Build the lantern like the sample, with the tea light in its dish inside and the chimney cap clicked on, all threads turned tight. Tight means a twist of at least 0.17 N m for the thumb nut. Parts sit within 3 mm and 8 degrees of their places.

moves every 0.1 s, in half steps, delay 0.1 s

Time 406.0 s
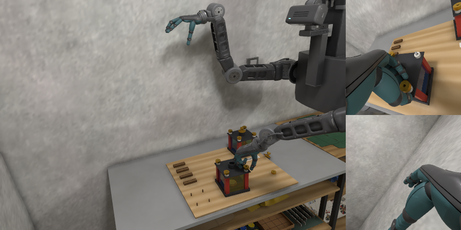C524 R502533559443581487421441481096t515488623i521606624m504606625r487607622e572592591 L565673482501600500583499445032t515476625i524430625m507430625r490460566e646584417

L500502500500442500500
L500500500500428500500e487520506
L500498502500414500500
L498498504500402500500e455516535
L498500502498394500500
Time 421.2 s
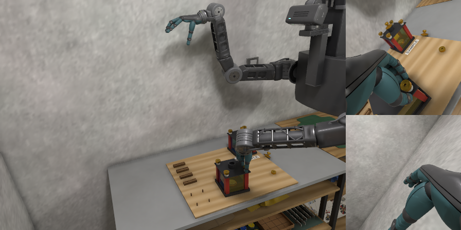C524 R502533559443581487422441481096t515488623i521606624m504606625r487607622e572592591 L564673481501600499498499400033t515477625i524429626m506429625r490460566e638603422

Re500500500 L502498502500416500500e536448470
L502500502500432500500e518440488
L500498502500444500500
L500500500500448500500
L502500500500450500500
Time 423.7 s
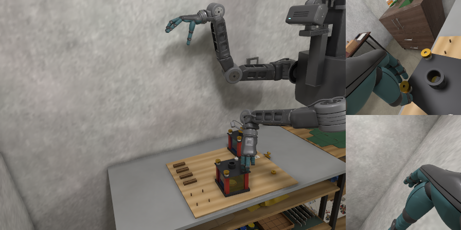C524 R502533559443581487422441481096t515488623i521606624m504606625r487607622e572592591 L564673482500600499528500596033t515477625i524429626m506429625r490460566e624597439

hold
Lt500494500i500506500m500505500
Lt500495500i500506500m500505500
Lt500495500i500506500m500505500
Lt500500499i500504500m500502500
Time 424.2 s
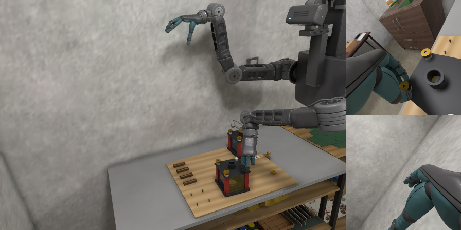C524 R502533559443581487422441481096t515488623i521606624m504606625r487607622e572592591 L565673482500600499529500596020t515471625i524436626m506435625r490460566e624597439

Lt501493498i499503499m500502499
Lt501486495i498505497m500505497r500500497
L500500502500506500500t502481494i498508497m500507497
L500500500500542498500m500507497r500500497
L500500498502582498500r500500497e537474446
L500500498502604500500m500508497r500500497
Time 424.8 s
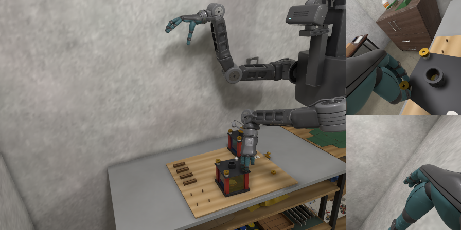C524 R502533559443581487422441481096t515488623i521606624m504606625r487607622e572592591 L565673482501600499540500592017t515469624i524438625m506436625r490460563e625596437

L500500498500608500500m500507497e559468431
L500500498500610500500r500499497
L500500498500608498500e562482441
L500500498500606498500
L500500498502602500500t500484495r500499498e540464473
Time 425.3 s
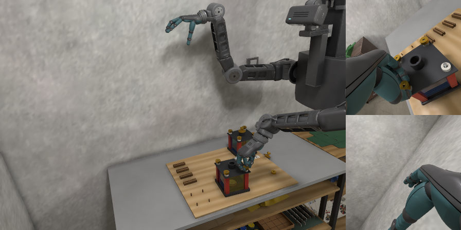C524 R502533559443581487422441481096t515488623i521606624m504606625r487607622e572592591 L565673482501600499598499520017t516469624i524438626m506437625r490459559e640589421

L500500498502584500500
L498500498502562500500
L498500498502550498500i498509497r500499499
L498500498500546500500
L496500498500546500500e501516496
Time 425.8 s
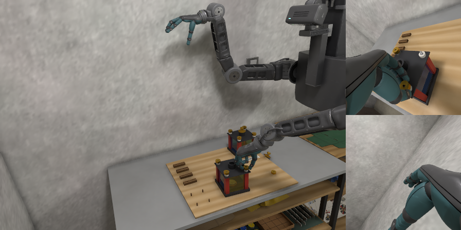C524 R502533559443581487422441481096t515488623i521606624m504606625r487607622e572592591 L565673482501600499588499452017t516469624i524437626m506437625r490458557e645582418

L496500499500548500500e508556483
L496500498500552500500
L498500498500552500500
L498498500500556500500
L496498499500570500500t498483495i499509497m500506498
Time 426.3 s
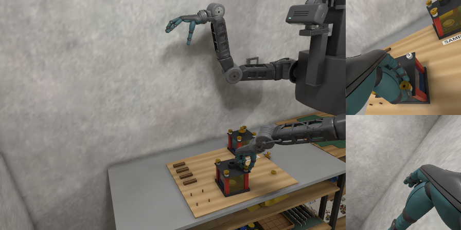C524 R502533559443581487421441481096t515488623i521606624m504606625r487607622e572592591 L565673482500600499559499419017t516469624i523438625m506437624r490457556e646592415

L496500499500584500500
L496500499500594500500
L496500499498604500500e438526561
L496500499498608500500
L496498501498610498500e430508586
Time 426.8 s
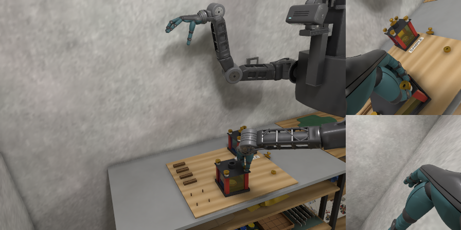C524 R502533559443581487421441481096t515488623i521606624m504606625r487607622e572592591 L565673482499600499487499401017t515469624i524438625m506437625r490457556e637604423

L496500501498610498500
L498500502498610498500e437496595
L498498502498610500500
L498498502498610500500
L500498502496610499500e469484565
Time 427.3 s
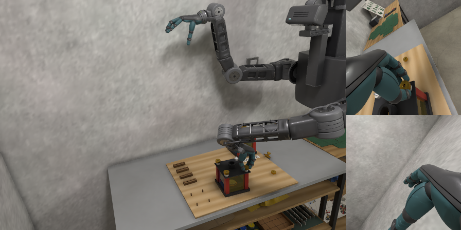C524 R502533559443581487422441481096t515488623i521606624m504606625r487607622e573592591 L564673482499600501411499455016t515468624i524437625m506436625r490457556e621604445

L500498502496608499500t499486495i498509497
L500498502496578499500t500494498i499504499m500503499
Lt500501500i500499500m500499500
Lt500502500i500497500m500497500
L500498500498498500500t500504500i500495500m500495500
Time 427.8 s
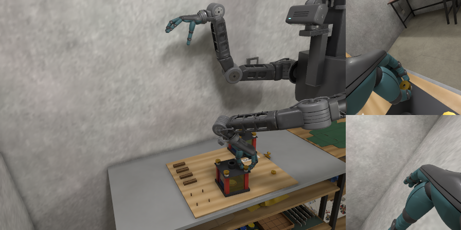C524 R502533559443581487421441481096t515488623i521606624m504606625r487607622e572592591 L564673482499600500404499527018t515469624i524437626m506436625r490457556e617601454

L500500500500466500500t500507500i500493500m500493500r500501503
L500502500500426500500m500496500r500502506e509516481
L499502496500400500500t500504500i499498500r500503507
L498500498500392500500r500501506e523510447
L500500498500392500500r500500504
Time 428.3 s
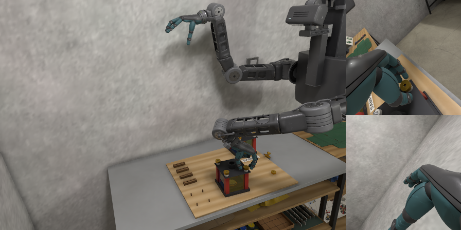C524 R502533559443581487422441481096t515488623i521606624m504606625r487607622e572592591 L564673482499600500401499483033t515477624i524429626m506429625r490460561e618604451

L502498498500392502500
L502500498502392502500e556500408
L502500498502392502500r500500501
L500500498502392500500e567490418
L502500500502394500500
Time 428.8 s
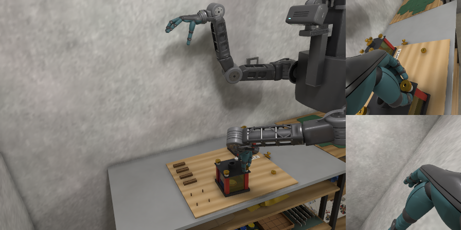C524 R502533559443581487422441481096t515488623i521606624m504606625r487607622e572592591 L564673482499600498460498409032t515477624i523430626m506429625r490460565e631605430

L502500500502398502500e567472436
L502500500500404502500e553458452
Re500500498 L502500500502416502500e536442470
L502500502502432502500
L502500500500442502500
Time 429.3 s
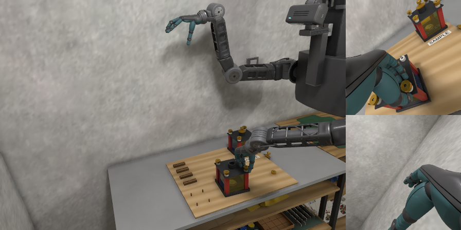C524 R502533559443581487421441481096t515488623i521606624m504606625r487607622e572592591 L564673482500600498546498411032t515477624i523430626m506429625r490460566e645596416

L500500500500448500500
L502500502500450500500e499460506
L502500502500448500500
L502500502502448500500e500492502
L500498500502446500500
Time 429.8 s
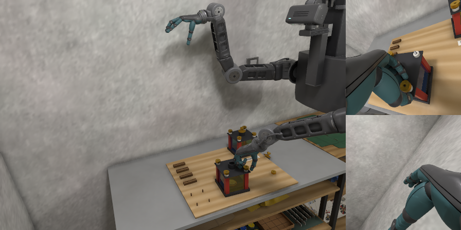C524 R502533559443581487422441481096t515488623i521606624m504606625r487607622e572592591 L565673482500600498582499443032t515477624i523430626m506429625r490460566e646584417

L500500500500444500500
L498500502500430500500
L498500502500414500500e474522517
L498500502500402502500
L500498502500396502500e443516549
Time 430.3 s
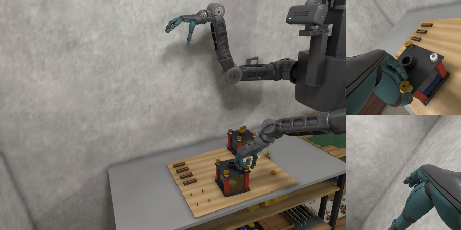C524 R502533559443581487422441481096t515488623i521606624m504606625r487607622e572592591 L565673482501600499600499498032t515477624i523430626m506429625r490460566e643589418

L500500502500394502500
L498500502498392500500e437518566
L500502502500392500500
L500500502500392500500e447530570
L502500502498422498500
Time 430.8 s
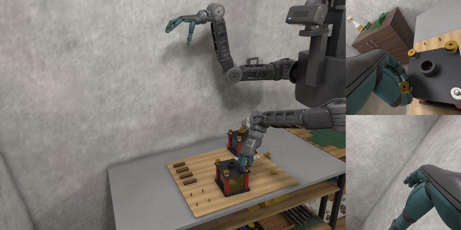C524 R502533559443581487421441481096t515488623i521606624m504606625r487607622e573592591 L564673482500600500559500581032t515477624i523430626m506429625r490460566e629595432

L500500502498464498500
hold
hold
L500500498
Lt500495500i500506500m500505500
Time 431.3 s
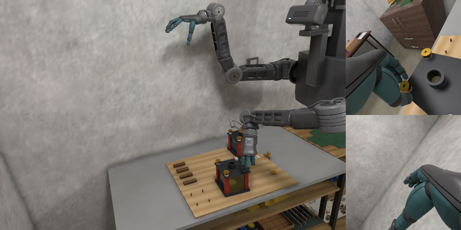C524 R502533559443581487422441481096t515488623i521606624m504606625r487607622e573592591 L565673482501600500527500596032t515477624i523430626m506429625r490460566e624598439

hold
Li500506500m500505500
Lt500496500i500506500m500505500
Lt500496500i500506500m500505500
Lt500496500i500501499m500505500
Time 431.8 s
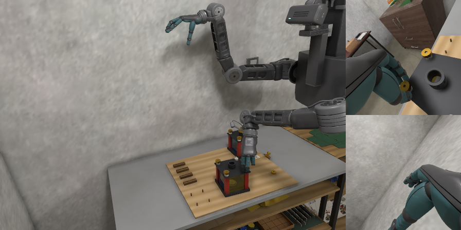C524 R502533559443581487422441481096t515488623i521606624m504606625r487607622e572592591 L565673482501600500528500596021t515472624i524436626m506435625r490460566e624598438

Lt500497499i500503499m500501499
Lt501491497i499506498m500503498r500500498
Lt501486496i499509498m500506497r500500497
Lt501489497i499508498m500505498
L500500500500508500500m500506498r500500497
L500500500500544500500r500500497
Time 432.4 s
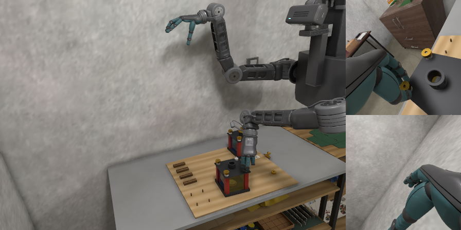C524 R502533559443581487422441481096t515488623i521606624m504606625r487607622e572592591 L565673482501600500528500596017t515470624i524438626m506437625r490460563e624598438

L500500498502584500500e537470448
L502500498502604500500t501489497r500500497
L502500498500608500500t501488497e559474431
L502500500500608500500t500486496i498508497r500499497
L502502498502606500500t500484495i498509497m499506497e562482443
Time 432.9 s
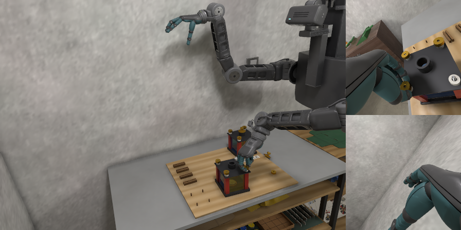C524 R502532559443581487422441481096t515488623i521606624m504606625r487607622e573592591 L565673482501600499588500548017t516470624i524438626m507438625r490459559e634592426

L502502498502602498500t501483495i498510497m499507497r500499498
L502502498502594498500r500499498e540470471
L501502496502580500500t500485495
L501502496502562500500e508464501
L501502496500552498500
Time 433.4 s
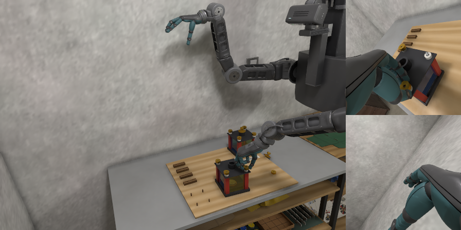C524 R502533559443581487422441481096t515488623i521606624m504606625r487607622e572592591 L565673482500600500594500467016t516469624i524438626m506438625r490458556e646586417

L499500496500548498500
L499502496500546500500e503522492
L499502496500548500500
L499502496500550498500
L499502496500552498500
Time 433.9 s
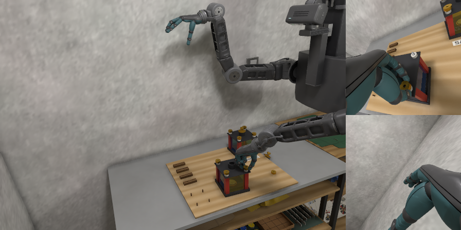C524 R502533559443581487421441481096t515488623i521606624m504606625r487607622e572592591 L565673482500600499571500429016t516469624i524438626m506438625r490458556e646586416

L499500496500554498500
L498500498500566498500
L496502498500580498500
L496502498500590498500e448540544
L498500498500600498500
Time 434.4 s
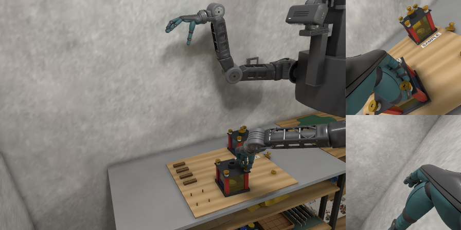C524 R502533559443581487421441481096t515488623i521606624m504606625r487607622e572592591 L565673482500600499518499402016t516469624i524438626m506438625r490458556e643600418

L496500498500606498500e430520574
L496502498500608498500t499485496i498512496r500499500
L498500500500610498500e429506594
L498500500498610498500
L498500500498610498500
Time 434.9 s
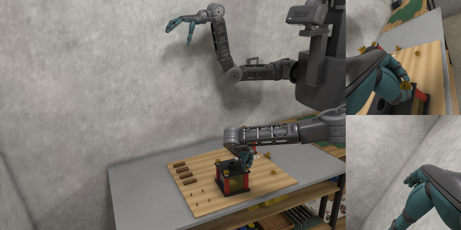C524 R502533559443581487421441481096t515488623i521606624m504606625r487607622e573592591 L565673482500600500430500429016t516469624i524438626m506438625r490457556e626605436

L500500500498608498500e459490581
L500500500498608498500
L500500500498610498500
L500500502498586498500t499492498i499506498m501503499
L500500500498542500500t498500500i500499500m501500500
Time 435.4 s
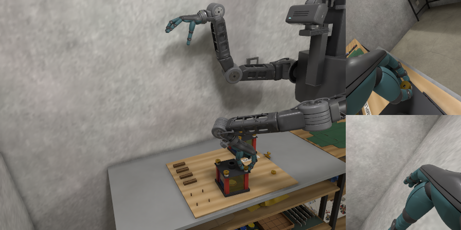C524 R502533559443581487421441481096t515488623i521606624m504606625r487607622e572592591 L564673482500600500401500517016t519469624i524438626m505438625r490457556e617603453

Lt497502500i500497500m500498500
L500500502500498500500t497504500i500495500m500496500
L500500502500474500500t497507500i500491500m500493500r500501502e498500500
L500500502500434500500t498507500i500493500m500493500r500502506
L498500498500404500500t499504500i499496500m500496500r500503507
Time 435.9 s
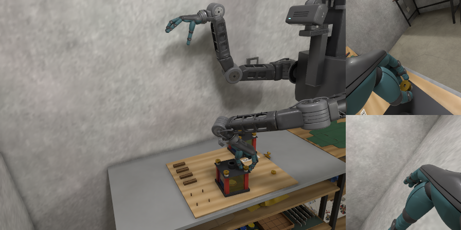C524 R502533559443581487422441481096t515488623i521606624m504606625r487607622e572592591 L564673482500600500401500514028t516475624i524431626m506432625r490457557e616602455

L500500498500392500500t499501500i499500500r500502506e521512448
L500500500500416498500r500501505
L500498500500458498500r500500503
L500502502502488500500m501501500
hold
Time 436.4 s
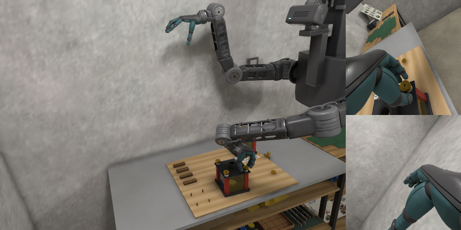C524 R502533559443581487421441481096t515488623i521606624m504606625r487607622e572592591 L564673482501600499413501450033t515477625i523430626m506429625r490460565e620605446

hold
hold
L502500498t500495500i500507500m500505500
hold
Lt500495500i500507499m500505500
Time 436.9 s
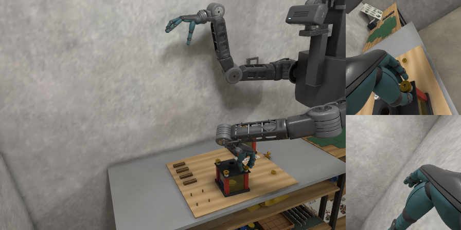C524 R502533559443581487422441481096t515488623i521606624m504606625r487607622e572592591 L564673482501600500413501450028t515475625i524433626m507432625r490460566e621605445

Lt500495500i500507499m500505500
Lt500495500i500502500m500505500
Lt500499500i500501500m499500500
L498500500t501490497i499506498m499504498r500500499
Lt502480493i498511496m499509496r500500497
L500500500500506500500
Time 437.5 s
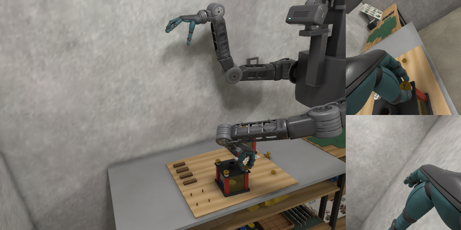C524 R502533559443581487422441481096t515488623i521606624m504606625r487607622e572592591 L564673482501600500413501450019t516470624i524437626m506436625r490460565e621605445

L500500502500534500500t501480493i498512496m500510496r500500497
L500500502500564500500i498513496r500500497
L500500502500578500500t500479493m500510496e480488546
L500500500500582500500t499476491i498515495m500511495r500500497
L500500500498582500500t498475490r500499497
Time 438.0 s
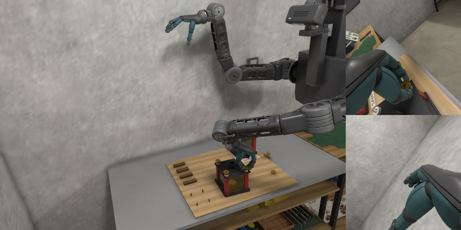C524 R502532559443581487422441481096t515488623i521606624m504606625r487607622e572592591 L564673482500600500400500493016t518469624i524437626m506439624r490460560e618604451

L500500498498578500500t497474490i497517494m500510496e491480519
L500500498500550500500t496474490r500499498
L498500498500520500500t495474490r500499498
L498500498t493474489m501508496
hold
